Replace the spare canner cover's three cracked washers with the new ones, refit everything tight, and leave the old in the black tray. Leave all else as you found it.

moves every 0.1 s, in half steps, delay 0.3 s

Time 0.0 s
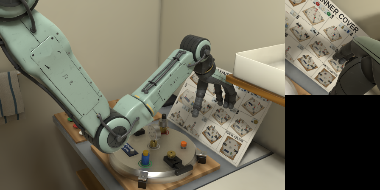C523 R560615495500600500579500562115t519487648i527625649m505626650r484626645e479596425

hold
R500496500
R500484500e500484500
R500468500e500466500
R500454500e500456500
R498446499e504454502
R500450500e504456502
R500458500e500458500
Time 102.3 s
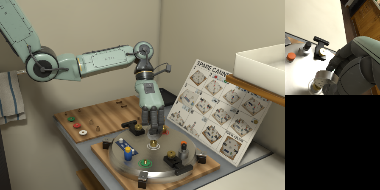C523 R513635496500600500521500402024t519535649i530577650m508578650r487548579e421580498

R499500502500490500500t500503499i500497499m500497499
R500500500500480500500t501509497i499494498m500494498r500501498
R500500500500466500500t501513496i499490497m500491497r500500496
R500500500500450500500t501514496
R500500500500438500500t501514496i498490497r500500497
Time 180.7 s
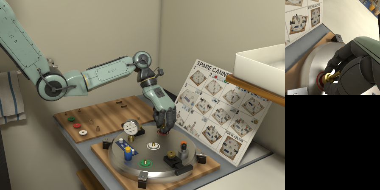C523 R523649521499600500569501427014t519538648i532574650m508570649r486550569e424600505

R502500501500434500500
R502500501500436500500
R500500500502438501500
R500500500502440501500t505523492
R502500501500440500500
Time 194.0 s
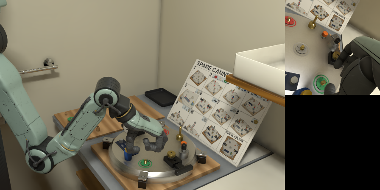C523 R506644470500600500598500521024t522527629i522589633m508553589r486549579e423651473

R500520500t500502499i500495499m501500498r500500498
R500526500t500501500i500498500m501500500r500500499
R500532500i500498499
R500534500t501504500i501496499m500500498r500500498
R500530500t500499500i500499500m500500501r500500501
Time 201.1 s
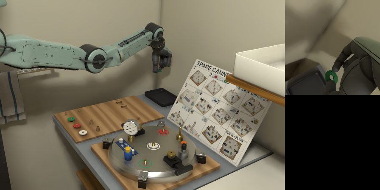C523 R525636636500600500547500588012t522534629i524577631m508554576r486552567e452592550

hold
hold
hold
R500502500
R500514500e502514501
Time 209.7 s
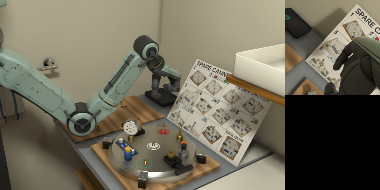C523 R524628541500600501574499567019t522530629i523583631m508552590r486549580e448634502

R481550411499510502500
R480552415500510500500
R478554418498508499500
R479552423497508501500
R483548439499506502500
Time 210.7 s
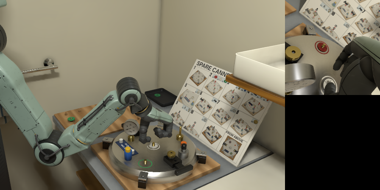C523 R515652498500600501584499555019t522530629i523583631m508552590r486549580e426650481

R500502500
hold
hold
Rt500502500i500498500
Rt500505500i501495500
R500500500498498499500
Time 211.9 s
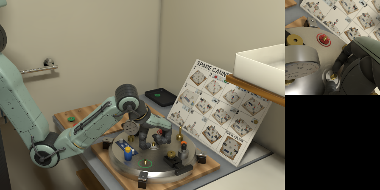C523 R514656496501600500584500555013t522533629i524578631m508552590r486549580e423651481

R500494500m500500496r500500497
R500488500m500500496r500500497
R499484502500498500500m500500496r500501497
R498474504500496500500
R501464507500494500500m500500496r500501497
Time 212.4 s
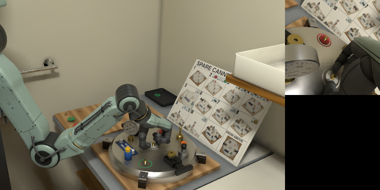C523 R514655496500600500583500556013t523533629i524578631m508553584r487549574e424651481

R502452522500494500500
R505444537499492502500m500501497r500501497
R508442558499490502500
R509442577502490501500
R511450590502492501500
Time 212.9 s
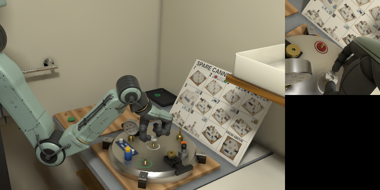C523 R514647498501600500581499559013t523533629i524578631m508553578r486550570e429648481

R513458595500492500500
R512472597500490500500
R512484597501490498500
R512494597503492499500
R512498597502492501500
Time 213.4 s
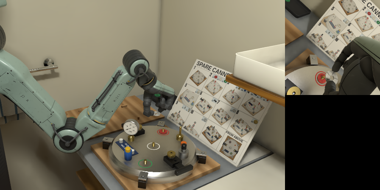C523 R517633519500600499575500566013t523533629i524578631m508554577r486551568e442640490

R512500597501490498500
R514500598501490498500
R512500597501492498500
R513500595501492498500
R513500595501492498500
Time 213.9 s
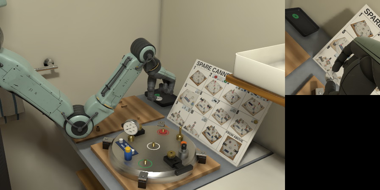C523 R520630546500600499569501572013t523533629i524578631m508554577r486551568e446635504

R514500598503492499500
R512500597503490499500
R513500595501490498500
R515500596502492496500
R514500598502492496500
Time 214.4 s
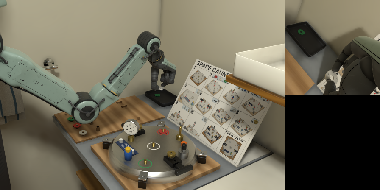C523 R524630573499600499563501578013t523533629i524578631m508554577r486551568e449627518

R512502597501492498500
R513506595503492499500
R514514593504490497500
R513520591502490496500
R512524581501494498500
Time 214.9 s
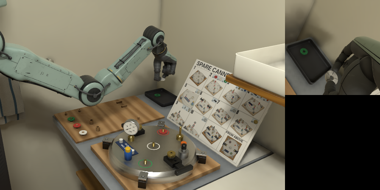C523 R527631600499600499556501583013t523533629i524578631m508554577r486551568e452615532

R511526569503496499500
R508520549504496497500
R507512529
R505506512
R503502504
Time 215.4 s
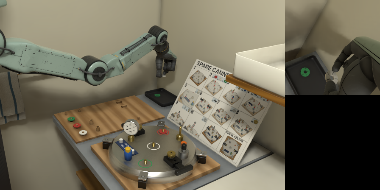C523 R529636624499600499550502587013t523533629i524578631m508554577r486551568e454599543

Rt499503498i501495497m500500499r500501499
hold
hold
R501506498e503506499
R500522500500498500500e502518501
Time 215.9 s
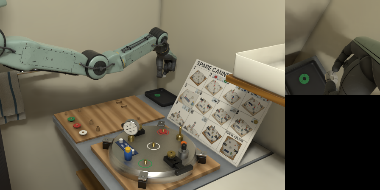C523 R530638628500600500549500587013t523533629i524578631m508554576r486551568e454596545

R500538500e500534500
R500548500e500542500
R500546500e500542500
R500542500e500540500
R500538500e500540500
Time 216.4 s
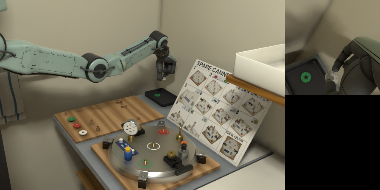C523 R530643628500600500548500588013t522533629i524578631m508554576r486552567e455600545

R500538500e500540500
R500538500e500540500
R500536500e500540500
R500524500e502536501
R500510500
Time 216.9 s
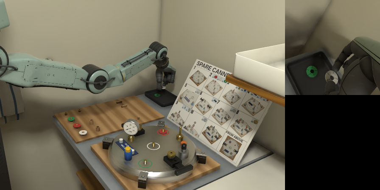C523 R530655628500600500548500588013t522533629i524578631m508554576r486552567e455612545

hold
R498498499
hold
hold
R503506499
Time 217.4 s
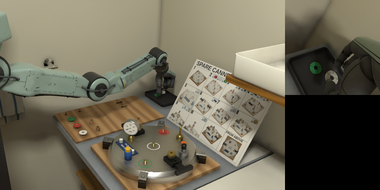C523 R531660628500600500548500588013t522533629i524578631m508554576r486552567e455618545

R504510497499502502500
R502516496
R501524498
R500530500
R500528500
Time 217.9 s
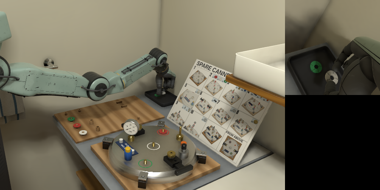C523 R531661628500600500549500587013t522533629i524578631m508554576r486552567e455618545

R500520500
R500512500
hold
hold
hold
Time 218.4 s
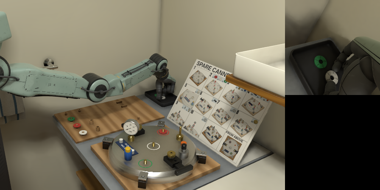C523 R531668627499600500549501587013t522533629i524578631m508554576r486552567e455620545

Rt500502499i500497499
R500500500500498500500t500499500i500499500
Ri500501500
R498498499t500499500
R498492499t500499500i500502500
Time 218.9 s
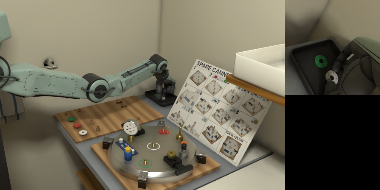C523 R531669627500600500549500587013t522533629i524578631m508554576r486552567e454620545

R500490500t500496500i499505500m500499506r500498505
R500492500t500497500m500498508r500499506
Rm500499510r500499506
Rm500500507r500499506
Rm500501505r500499506
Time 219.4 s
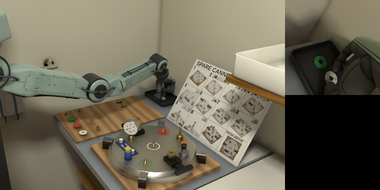C523 R531667627500600500548500588017t522531629i523580631m508553577r486551568e455619545

Rr500499505
R500490500e500490500
R500476500e500474500
R500460500e500462500
R500450500t500501500e500458500
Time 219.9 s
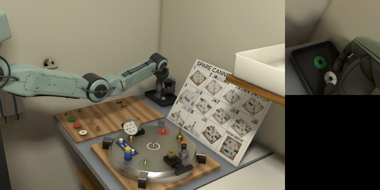C523 R531667627500600500548500588020t522529629i523583631m508553589r487549579e455619545

R500452500m499500501e500460500
R500460500e500462500
R500466500e500464500
R500466500e500466500
R498468499e498468499
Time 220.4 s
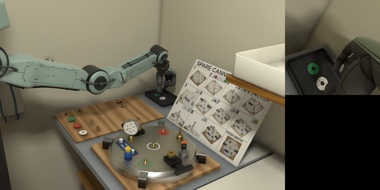C523 R531656627500600500548500588019t522530629i523583631m508553589r487549580e455610545

R498466499e498464499
R500468500e498460499
R500480500e500470500
hold
hold
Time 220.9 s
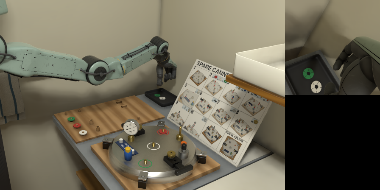C523 R531647627500600500548500588019t522530629i523583631m507553590r487549580e455600545

hold
hold
hold
R500494491
R500488479500502500500
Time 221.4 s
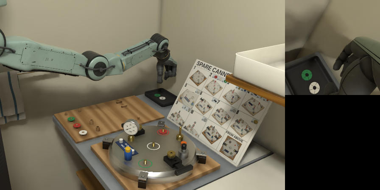C523 R531645627500600500548501588019t522530629i523583631m507553590r487549580e455597544

R496478460500506500500
R496468444500508500500
R494460429500510500500
R494454422500510500500
R493454415499512502500
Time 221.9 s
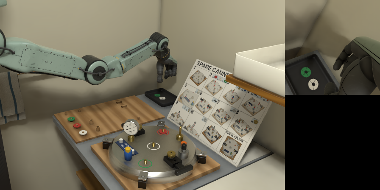C523 R531642623500600500550500587019t522530629i523583631m507553590r487549580e454602542

R494456409499512502500
R495468407499512502500
R493478406498514504500
R493488406496514503500
R494496404497512501500
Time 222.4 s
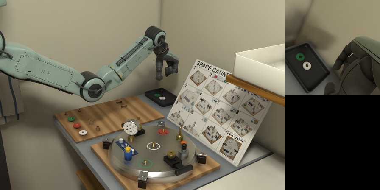C523 R529630601501600501559499581019t522530629i523583631m507553590r487549580e452615531

R493502406499512502500
R493504406499514502500
R495512407499514502500
R495522407499512502500
R493534406499512502500
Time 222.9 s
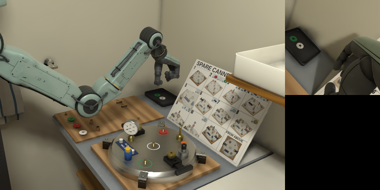C523 R528627575501600501568499573019t522530629i523583631m507553590r487549580e451625519

R493544406497514501500
R495550407497514501500
R495554407499512502500
R493554410499512502500
R493554415497512501500
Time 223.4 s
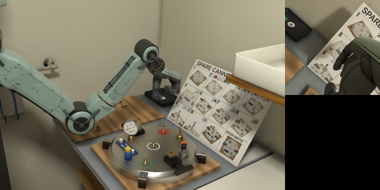C523 R526633552501600501576499565019t522530629i523583631m507553590r487549580e445635506

R494550429498510499500
R497546446500508500500
R497536467
R498528483
R499518493
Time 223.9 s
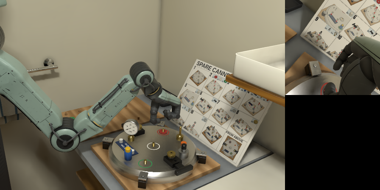C523 R525649526500600500584499555019t522530629i523583631m507553590r487549580e435644494

R501508498
hold
hold
R499500502i500499500
Rt500504500i501495500
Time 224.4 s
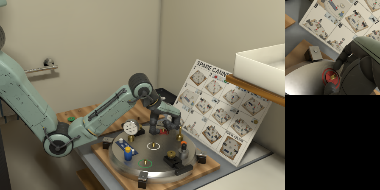C523 R524656521500600501585499553019t522530629i523583631m507553590r487549580e431647491

hold
Rt500504500i501495500
R500500500500498500500i500495500
Rt500497499i500499499
Rt500500498i500498498m500500499r500500499
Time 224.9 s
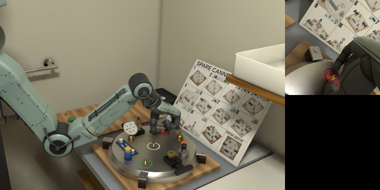C523 R524656521500600500585500553013t522533629i524579631m507553590r487549580e431647491

Rt500503498i500496498m501500496r500500496
R500498500500498500500t500505499i500495499
R500494500t500504499m500500496r500500496
R500488500m500500496r500500497
R500482500m500500496r500500497
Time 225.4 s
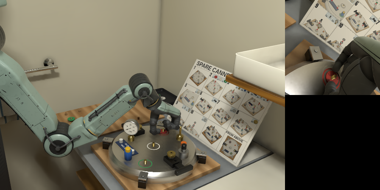C523 R524656521500600500584500554013t522533629i523578630m508553587r487549577e431647491

R499474502m500500496r500501497
R499462506
R496452520500498500500m500500496r500501497
R496446538500494500500
R493442560500492500500m500501497r500501497
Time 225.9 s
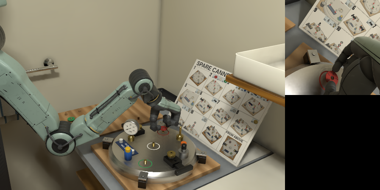C523 R524651521500600500584499554013t522533629i523578631m508553581r487550572e433646491

R493440578499490502500
R492448588499488502500
R492460596500486500500
R496474597500484500500
R500482599500486500500
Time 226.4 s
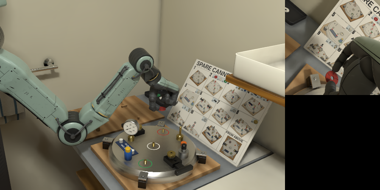C523 R523635536500600500580500560013t522533629i523578631m508554577r486551568e441640498

R505492598503486499500
R508498597503486499500
R509500595501486498500
R511500594501486498500
R516500594503486499500
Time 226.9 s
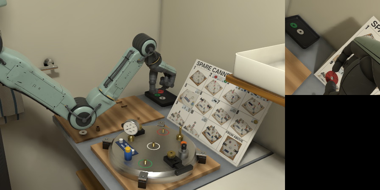C523 R522630561500600500572500570013t522533629i523578631m508554576r487551568e446632512

R519500596503486499500
R522502595501486498500
R526506593501486498500
R527512586503488499500
R528518580504488497500
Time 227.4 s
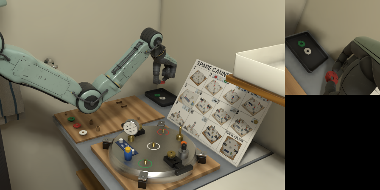C523 R526630590499600499561501579013t522533629i523578631m508554576r487551568e450622525

R528522571504490497500
R525524563504490497500
R521522550501492498500
R516516533501496498500
R511508517
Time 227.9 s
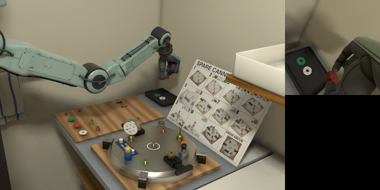C523 R532634611499600499552501586013t522533629i523578631m508554576r487551568e455606536

R506504506
hold
Ri501494497m500500499r500501499
hold
R501504498
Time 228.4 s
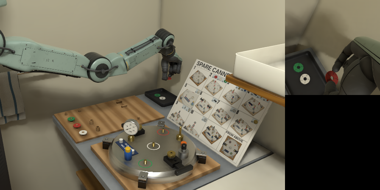C523 R536638619500600500548500588013t522533629i523578631m508554576r487551568e458597540

R500516500e499518497
R498532499e500534500
R498544499e498544499
R500552500e499544497
R500548500e501542498
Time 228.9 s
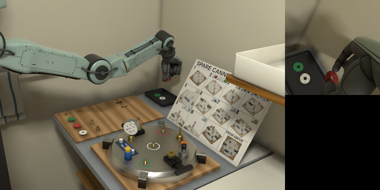C523 R536640619500600500548500587013t522533629i523577631m508554576r486552567e458599540

R500540500e500542500
R500538500e500542500
R500540500e500542500
R500538500e500542500
R500528500e502538501
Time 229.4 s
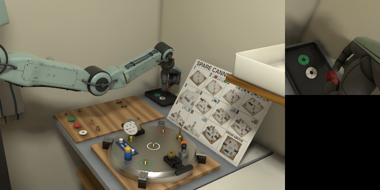C523 R536653619500600500548500587013t522533629i523577631m508554576r486552567e457610540

R500514500
hold
hold
hold
hold
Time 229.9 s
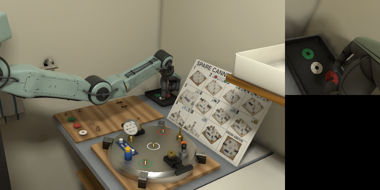C523 R536661619500600500548500587013t522533629i523577631m508554576r486552567e458620540

R500506500
R500510500
R500518500
R500526500
R500528500
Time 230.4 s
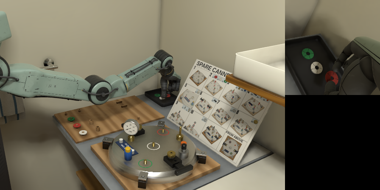C523 R536661619500600500548500587013t522533629i523577631m508554576r486552567e458620540

R500526500
R498518499
R498510499
Rt498503498
hold
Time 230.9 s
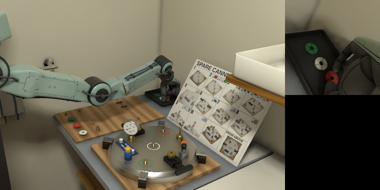C523 R536668619500600500548500588013t522533629i523577631m508554576r486552567e457621540

hold
R500500500500498500500t500501499i500497498
Rt501500500i500499500
Rt501499500i500501500
R500498500500498500500
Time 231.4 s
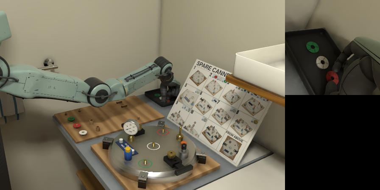C523 R536669619500600500548500588013t521533629i523578631m508554576r486552567e457622540

R500492500t500498500i500502500
R500490500t500496500i499505500m500499506r500498505
R500494500t500497500m500499507r500497508
Rm500500507r500498509
Rm500500507r500499506
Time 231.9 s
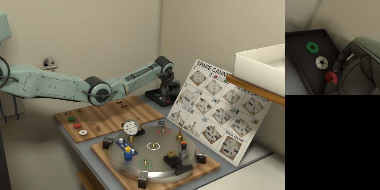C523 R536668619500600500547500588016t522531629i523579631m508554576r486552567e457621540

Rm500500506r500500504
R499498502m500500505
R499494502t500501500r500500502
R500488500e498492499
R498480499e499482497
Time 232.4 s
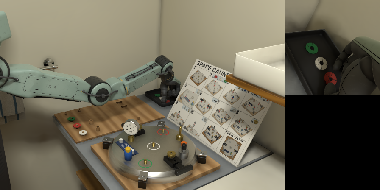C523 R536667619500600500547500588020t522529629i523583631m508553588r487549578e457621540

R498470499e499470497
R500462500e500464500
R500456500e500464500
R500458500e500464500
R500462500e500464500
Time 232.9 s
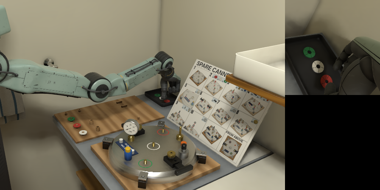C523 R536661619500600500547500588019t522530629i523583631m508553590r487549580e457617540

R500466500e498466499
R500466500e498468499
R500470500e498468499
R500466500e498466499
R498464499e498466499
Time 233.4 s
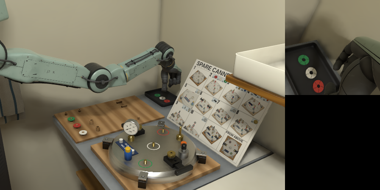C523 R536651619500600500547500588019t522530629i523583631m508553590r487549580e458607540

R500464500e498464499
R500466500e500464500
R500468500e498466499
R500466500e498466499
R500464500e498466499
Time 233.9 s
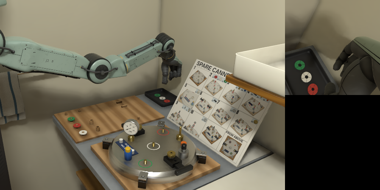C523 R536641619500600500547500588019t522530629i523583631m508553590r487549580e457598540

R500464500e498466499
R498464499e498466499
R500464500e498464499
R500466500e500466500
R500470500e498468499
